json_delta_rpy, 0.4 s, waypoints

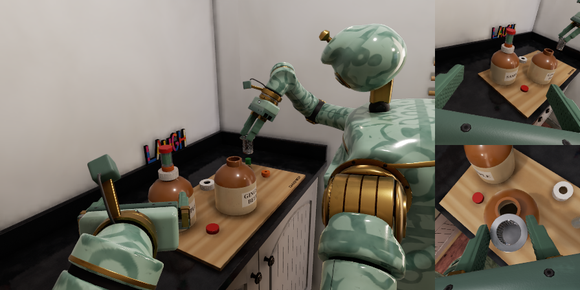R 435 -136 1173, 41 41 -81, 71 -71 0, 48. L 364 390 1224, 60 -77 -19, -79 -60 -6, 110. Base. Camera 49 667 1450, 50 -80 -33, -86 -51 -6

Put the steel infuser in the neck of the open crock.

{"right": {"position": {"x": 29.4, "y": 33.4, "z": -6.3}, "rotation": {"roll": -5.1, "pitch": 5.2, "yaw": -0.2}, "grip": 0.42}, "left": {"position": {"x": 0.1, "y": 0.4, "z": -0.1}}, "base": {"forward": 0.0, "left": -0.1, "turn_left": 0.0}}
